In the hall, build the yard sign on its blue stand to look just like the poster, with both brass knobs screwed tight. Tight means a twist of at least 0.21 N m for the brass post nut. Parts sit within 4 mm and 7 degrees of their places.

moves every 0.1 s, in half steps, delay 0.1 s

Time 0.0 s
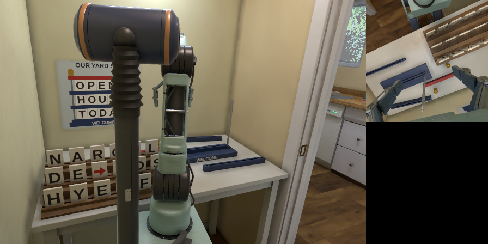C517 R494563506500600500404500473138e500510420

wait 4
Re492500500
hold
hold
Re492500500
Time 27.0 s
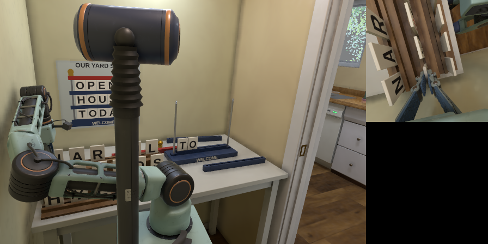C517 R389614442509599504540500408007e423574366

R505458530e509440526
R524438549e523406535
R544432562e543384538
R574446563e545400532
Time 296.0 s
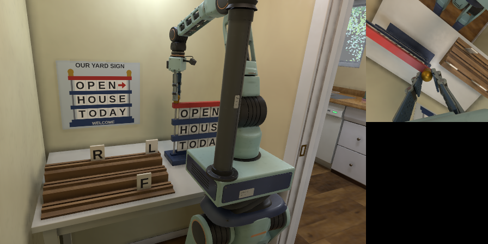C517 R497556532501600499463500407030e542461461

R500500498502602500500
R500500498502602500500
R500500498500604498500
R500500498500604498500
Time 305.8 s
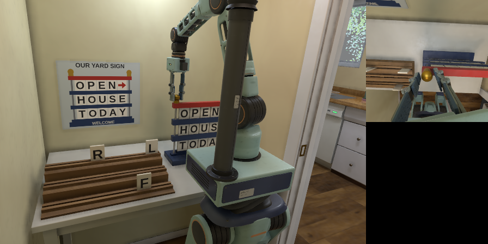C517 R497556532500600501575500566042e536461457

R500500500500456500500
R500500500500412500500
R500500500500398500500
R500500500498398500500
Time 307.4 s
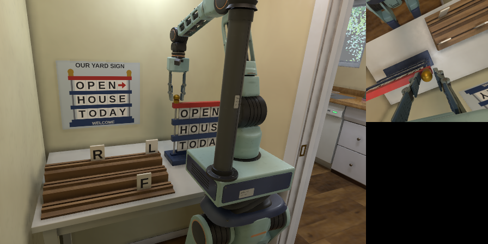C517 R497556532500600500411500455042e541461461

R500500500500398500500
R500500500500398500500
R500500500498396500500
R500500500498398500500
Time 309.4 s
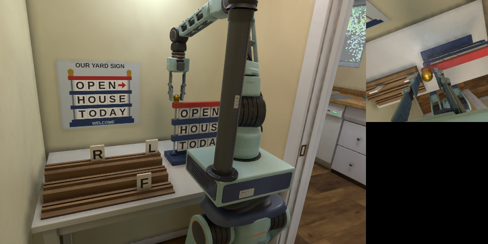C517 R497556532500600500594500533036e547462464

R500500500500500500464
hold
hold
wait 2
R500500500500544500500
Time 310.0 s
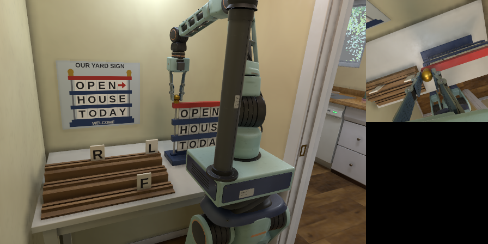C517 R497556532500600500594500533030e548462464

R500500500500588500500
R500500500502602500500
R500500500502604500500
R500500500500604500500
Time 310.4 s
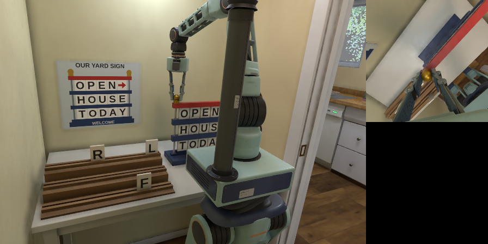C517 R497556532500600501596500473030e546461463

R500500500500604500500
R500500500500604500500
R500500500500604500500
R500500500502604500500
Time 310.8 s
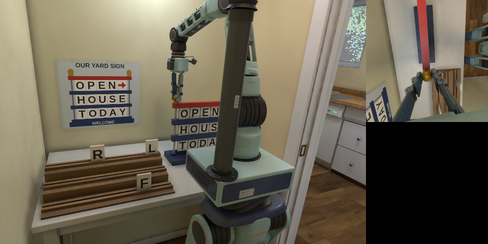C517 R497556532501600500540500408030e544461462

R500500500502604500500
R500500500502602500500
R500500500502600500500
R500500500502576500500
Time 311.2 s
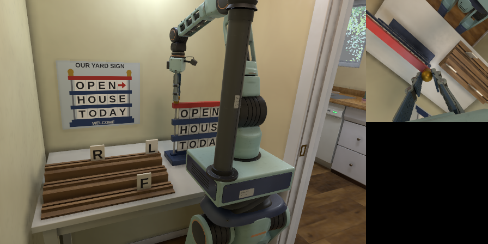C517 R497556532500600499473500404030e543461462

R500500500502550500500
R500500500500538500500
R500500500500534500500
R500500500500496500500
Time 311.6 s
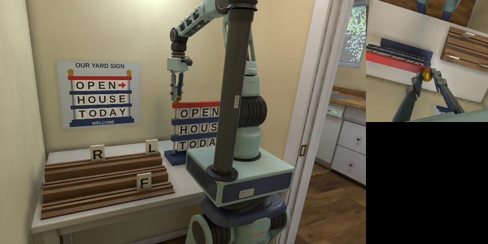C517 R497556532500600499437500423030e542461461

hold
hold
hold
hold
R500500500500522500500
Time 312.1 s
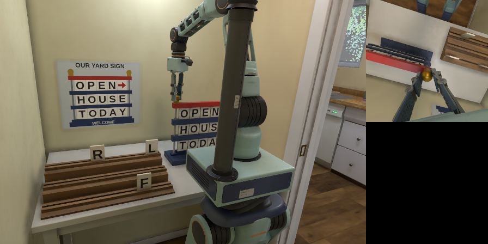C517 R497556532500600499442500418030e542461461

R500500500500546500500
R500500500500556500500
R500500500500556500500
R500500500500556500500
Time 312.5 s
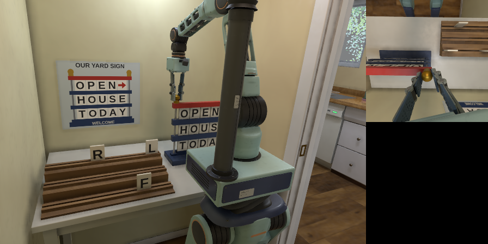C517 R497556532500600499420499441030e541461461

R500500500500556500500
R500500500500558500500
R500500500502552500500
R500500500500532500500
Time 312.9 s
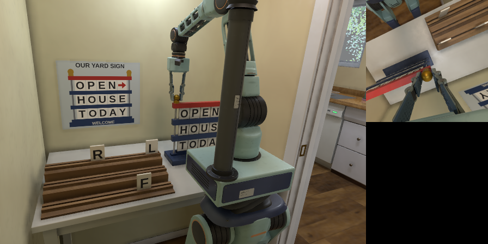C517 R497556532500600500402499482031e541461460

R500500500500514500500
hold
hold
R500500500500524500500
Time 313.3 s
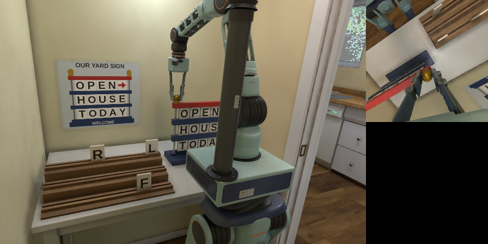C517 R497556532500600499401499488030e540461460

R500500500500546500500
R500500500500554500500
R500500500500556500500
R500498500500558500500
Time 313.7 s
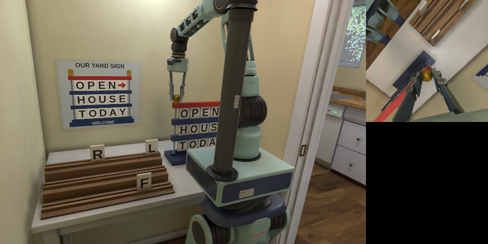C517 R497556532499600499402500520031e540461460

R500498500502556500500
R500498500502556500500
R500500500500552500500
R500500500500534500500
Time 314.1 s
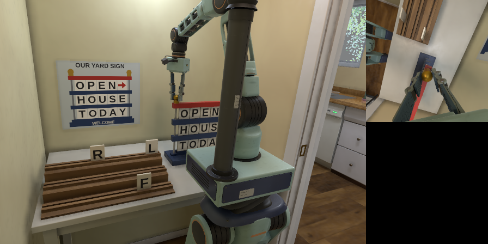C517 R497556532499600500421500562031e539461459

hold
hold
R500500500500502500514
hold
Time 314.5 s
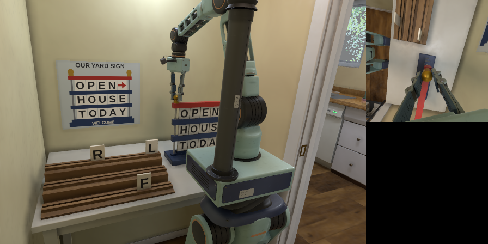C517 R497556532499600500424500565030e539461459

hold
hold
hold
hold
R500474500
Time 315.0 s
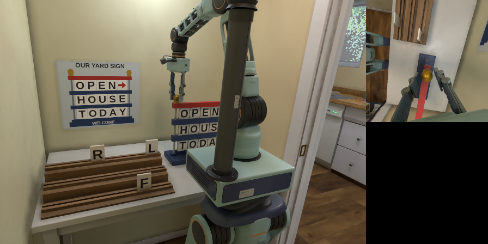C517 R497556532499600500425500566044e539461459

R502450502500498500500
R514440505500484500500
R526442511500466500500
R533462515500442500500
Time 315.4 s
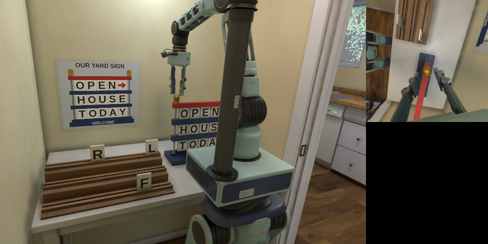C517 R499548533499600500421499562044e541460457

R537484515498422500500
R541496518498412498500
R545498520500410498500
R547498520500410500500
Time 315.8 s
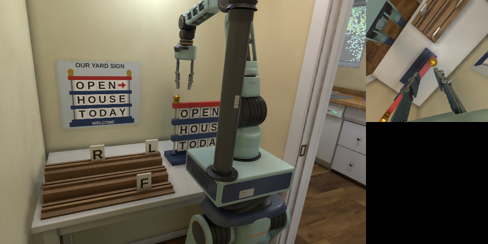C517 R508542537500600500400500504044e544460458

R549498520500410500500
R549498520500410500500
R547498520500410500500
R547498520500412500500
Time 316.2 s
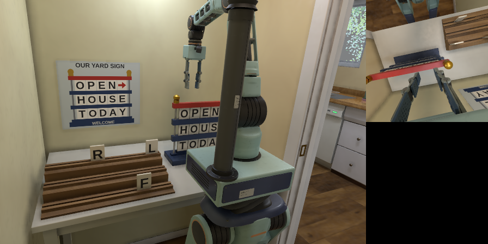C517 R517542541499600500415499447044e546460459

R549498520500412500500
R549498520500410500500
R547498520500410498500
R547498520500412498500
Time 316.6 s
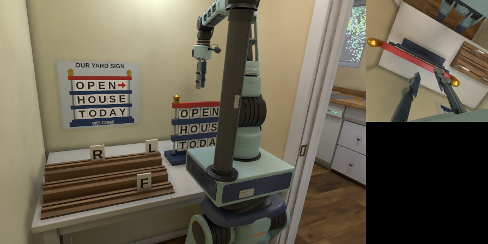C517 R529541546499600500476499403044e550461462

R547498520500412500500
R547498520500412500500
R549498520500410500500
R547500520500410500500
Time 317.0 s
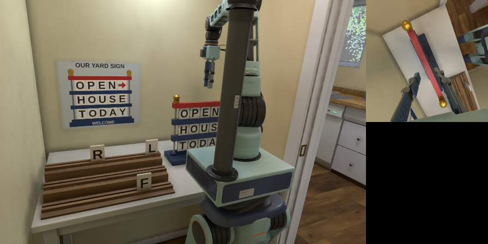C517 R538541550500600500534500406044e552461464

R547500520500410500500
R547502520502412500500
R549504520502424500500
R563508526500452500500
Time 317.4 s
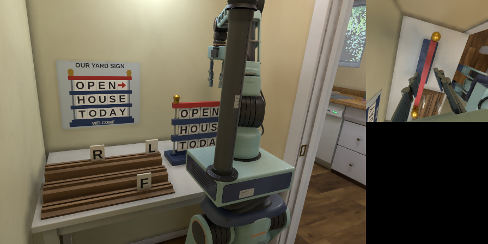C517 R550541555500600500589500454044e557463469

R577514533
R585520537500498500500
R579520533
R563516526
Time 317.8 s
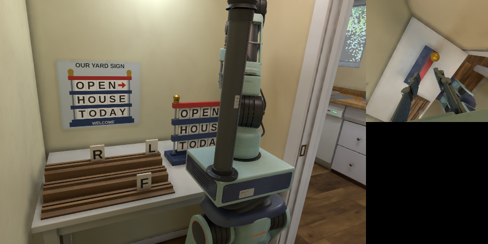C517 R567544563499600500594500467044e563467477

R545512518
R522506509
hold
hold
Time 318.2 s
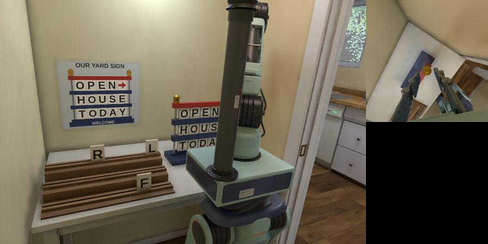C517 R575546566499600500594500467044e565469479

hold
hold
R500520500
R498538500
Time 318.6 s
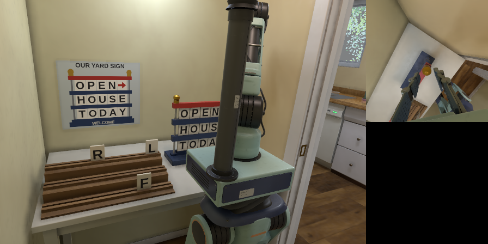C517 R575546566500600500594500467044e565469479

R498544500
R500538502
R500524500
R500512500
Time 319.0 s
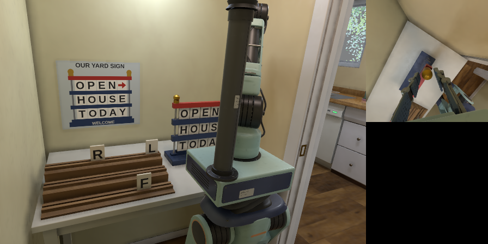C517 R574555566500600500594500467044e565470480

hold
hold
R500500500500500500460
R500500500500500500460
R500500500500500500460
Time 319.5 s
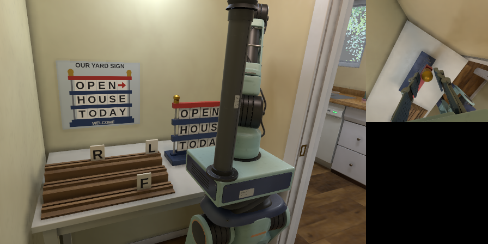C517 R574556566500600500594500467044e565470481

R500500500500500500462
hold
hold
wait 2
R498500500500544500500
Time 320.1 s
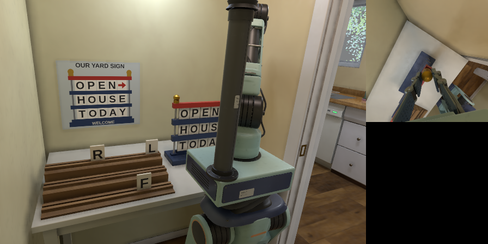C517 R574556566500600500594500467030e565470481

R498500500500588500500
R498500500500602500500
R500500500500496500500
hold
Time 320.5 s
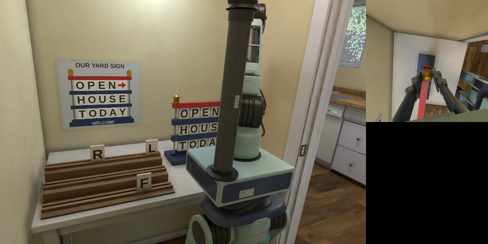C517 R575556566500600500566500425031e563470481

hold
hold
hold
R500500502500522500500
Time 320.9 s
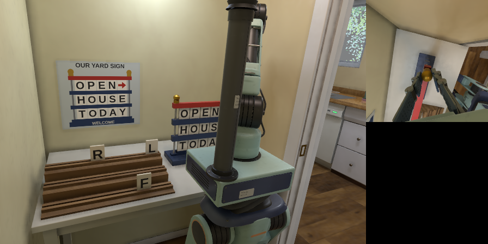C517 R574556566500600500579500439030e564470481

R500500502500544500500
R500500500500554500500
R498500500500558500500
R498500500500556500500
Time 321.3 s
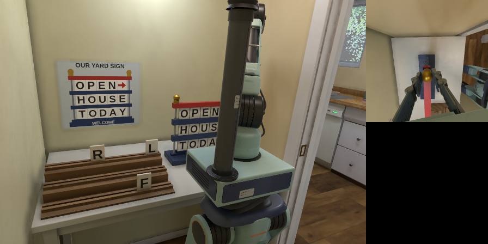C517 R575556566500600500557500418031e563470481

R500500500500556500500
R500500500500556498500
R500500500500552498500
R498500500500534500500
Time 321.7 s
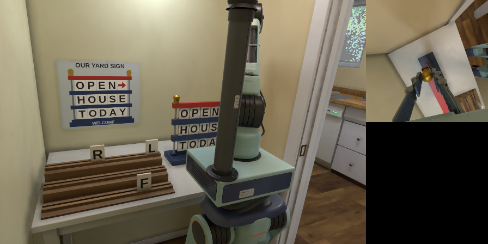C517 R574556566500600500514500401031e560470481

hold
hold
R500500500500502500514
hold
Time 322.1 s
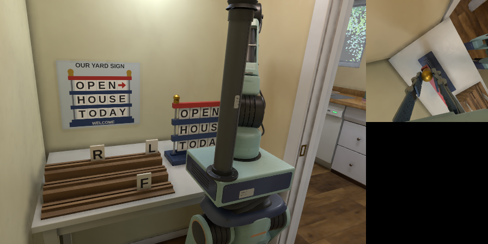C517 R574556566500600500509500400030e560470481

hold
hold
hold
hold
R500474500
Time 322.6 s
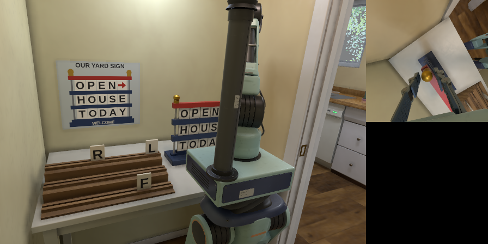C517 R574556566500600500508500400044e560470481

R500448498
R500432488
R497430472
R492450442
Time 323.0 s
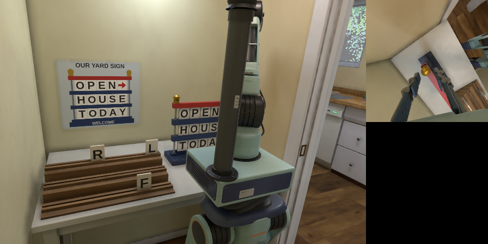C517 R574543563500600500508500400044e560467477

R487474416
R484484405
R484486405
R484488405
